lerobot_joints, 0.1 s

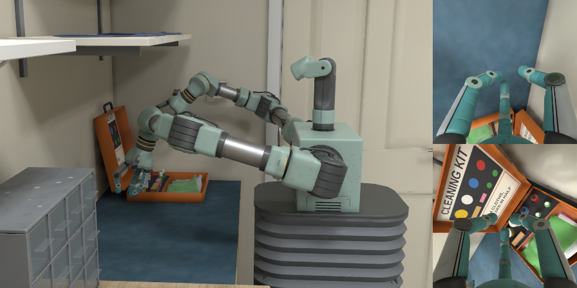R joints 118 72 -98 85 -121 79 -8, 600 -544 268, 71 -9 -70, -71 -3 -71, 25, tips 0 -24 146, 16 9 146, -16 9 146. L joints 106 0 -101 68 -117 93 71, 615 -61 138, 34 0 -94, 82 49 29, 23, tips 0 35 147, 10 -6 146, -10 -6 147. Torso joints 312. Base. Camera 220 1560 643, 7 -98 -21, -100 -7 0
{"right_j1.pos": 118.1, "right_j2.pos": 71.8, "right_j3.pos": -97.7, "right_j4.pos": 85.0, "right_j5.pos": -121.3, "right_j6.pos": 78.8, "right_j7.pos": -7.9, "right_grip.pos": 17, "right_thumb_x.pos": 0.0, "right_thumb_y.pos": -23.7, "right_thumb_z.pos": 146.3, "right_index_x.pos": 16.2, "right_index_y.pos": 9.3, "right_index_z.pos": 145.9, "right_middle_x.pos": -16.0, "right_middle_y.pos": 9.2, "right_middle_z.pos": 146.1, "left_j1.pos": 106.2, "left_j2.pos": -0.2, "left_j3.pos": -101.3, "left_j4.pos": 68.4, "left_j5.pos": -117.1, "left_j6.pos": 93.0, "left_j7.pos": 70.7, "left_grip.pos": 16, "left_thumb_x.pos": 0.0, "left_thumb_y.pos": 35.3, "left_thumb_z.pos": 146.9, "left_index_x.pos": 10.0, "left_index_y.pos": -5.6, "left_index_z.pos": 146.5, "left_middle_x.pos": -9.9, "left_middle_y.pos": -5.8, "left_middle_z.pos": 146.9, "t1.pos": 312.4, "forward.pos": 0.0, "left.pos": 0.0, "turn_left.pos": 0.0}

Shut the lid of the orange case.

{"right_j1.pos": 117.1, "right_j2.pos": 70.3, "right_j3.pos": -95.4, "right_j4.pos": 83.1, "right_j5.pos": -120.0, "right_j6.pos": 74.2, "right_j7.pos": -6.2, "right_grip.pos": 19, "right_thumb_x.pos": 0.0, "right_thumb_y.pos": -22.2, "right_thumb_z.pos": 146.9, "right_index_x.pos": 18.7, "right_index_y.pos": 10.4, "right_index_z.pos": 146.9, "right_middle_x.pos": -18.3, "right_middle_y.pos": 10.7, "right_middle_z.pos": 147.1, "left_j1.pos": 106.2, "left_j2.pos": -0.2, "left_j3.pos": -101.3, "left_j4.pos": 68.4, "left_j5.pos": -117.1, "left_j6.pos": 93.0, "left_j7.pos": 70.7, "left_grip.pos": 16, "left_thumb_x.pos": 0.0, "left_thumb_y.pos": 35.1, "left_thumb_z.pos": 146.9, "left_index_x.pos": 10.3, "left_index_y.pos": -5.9, "left_index_z.pos": 146.7, "left_middle_x.pos": -10.0, "left_middle_y.pos": -6.0, "left_middle_z.pos": 146.9, "t1.pos": 312.4, "forward.pos": 0.0, "left.pos": -0.1, "turn_left.pos": 0.0}
